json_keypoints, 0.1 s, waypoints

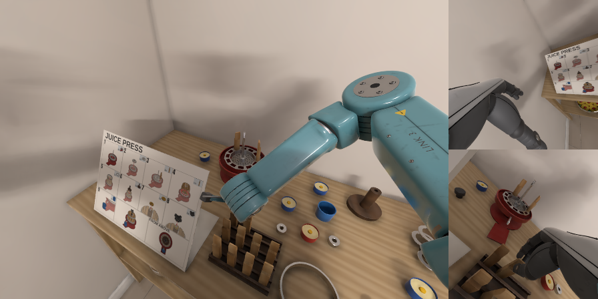R 401 -203 965, 0 0 -100, 67 -74 0, 10, tips 15 34 125, 21 60 125, 4 59 126. L 430 387 1268, 0 0 -100, -100 0 0, 96, tips 15 12 123, 21 -106 124, 4 -106 125. Base. Head -20 37. Camera 133 -30 1429, 75 -27 -60, -34 -94 0
{"right": {"points": [400.3, -203.3, 1084.7, 390.3, -192.1, 964.7, 410.7, -214.7, 964.8], "thumb": [15.0, 34.3, 124.6], "index": [21.1, 60.4, 125.3], "middle": [3.7, 59.2, 125.6]}, "left": {"points": [429.8, 386.7, 1387.5, 372.1, 386.5, 1267.4, 488.1, 386.5, 1267.7], "thumb": [15.2, 12.0, 123.1], "index": [21.2, -105.7, 124.2], "middle": [4.1, -106.2, 125.3]}, "base": [0.0, 0.0, 0.000], "head": [-0.350, 0.649]}

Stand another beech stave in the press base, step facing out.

{"right": {"points": [400.7, -203.4, 1078.3, 393.8, -196.0, 958.3, 407.3, -210.9, 958.3], "thumb": [15.0, 38.3, 124.1], "index": [21.1, 54.2, 125.3], "middle": [3.7, 53.4, 125.6]}, "left": {"points": [429.1, 387.1, 1387.4, 371.1, 387.1, 1267.4, 487.1, 387.0, 1267.4]}, "base": [0.0, 0.2, 0.000], "head": [-0.334, 0.654]}
